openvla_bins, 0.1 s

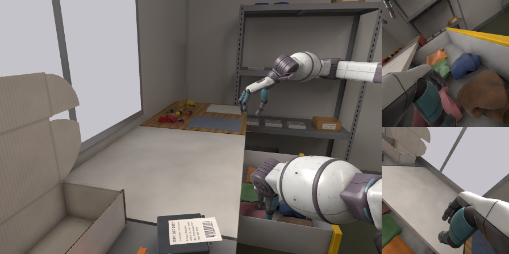R 287 -72 1131, -11 94 31, -99 -12 -1, 32, tips 21 32 153, 30 84 155, 6 84 155. L 273 322 880, -1 95 32, -21 31 -93, 84, tips 21 -6 153, 30 -110 155, 6 -110 154. Base. Camera 1273, 1 -95 -31

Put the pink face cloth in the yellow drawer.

128 128 128 128 128 128 69 128 128 128 128 128 128 128 128 128 128 128 128 128 128 128 206 128 131 128 127 125 128 128 125 128 128 128 128
